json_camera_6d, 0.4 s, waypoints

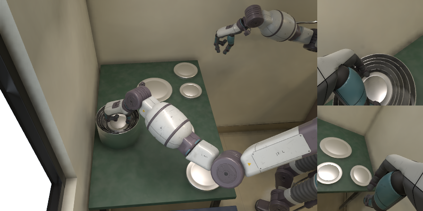R 346 -302 1572, -1 69 72, -90 -32 29, 4, tips 21 41 153, 24 75 155, 8 54 93. L -193 69 1362, 1 58 82, 99 9 -7, 48, tips 22 -12 153, 21 -106 155, 8 -54 93. Base. Camera 1141, 0 -69 -72
{"right": {"position": [0.346, -0.302, 1.572], "rotation": [-0.428, 0.652, -0.626, -0.904, -0.316, 0.289], "gripper": 0.004, "thumb": [0.021, 0.041, 0.153], "index": [0.024, 0.075, 0.155], "middle": [0.008, 0.054, 0.093]}, "left": {"position": [-0.193, 0.069, 1.362], "rotation": [0.111, -0.811, 0.575, 0.994, 0.086, -0.071], "gripper": 0.048, "thumb": [0.022, -0.012, 0.153], "index": [0.021, -0.106, 0.155], "middle": [0.008, -0.054, 0.093]}, "base": [0.000, 0.000, 0.000]}

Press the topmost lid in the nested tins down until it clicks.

{"right": {"position": [0.341, -0.304, 1.571], "rotation": [-0.428, 0.653, -0.625, -0.904, -0.316, 0.289], "gripper": 0.004, "thumb": [0.022, 0.040, 0.154], "index": [0.023, 0.075, 0.155], "middle": [0.008, 0.054, 0.093]}, "left": {"position": [-0.193, 0.063, 1.357], "rotation": [0.111, -0.808, 0.578, 0.994, 0.092, -0.062], "gripper": 0.049, "thumb": [0.020, -0.010, 0.154], "index": [0.021, -0.104, 0.155], "middle": [0.009, -0.054, 0.094]}, "base": [0.000, 0.000, 0.000]}
